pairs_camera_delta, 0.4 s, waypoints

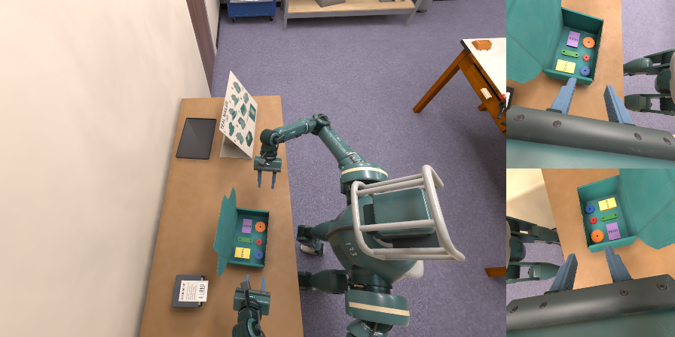R 56 71 967, -4 92 39, -99 -9 10, 46. L 8 396 798, 12 -20 97, 99 9 -11, 46. Base. Camera 1135, -3 -47 -88

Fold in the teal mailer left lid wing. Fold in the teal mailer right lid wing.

R: position x=-120 y=-29 z=+22 rotation rx=+10.2 ry=+2.1 rz=-1.2 | L: position x=-120 y=+11 z=-1 rotation rx=-10.5 ry=-0.3 rz=-0.5 | base forward=+0 left=+0 turn_left=+0.0
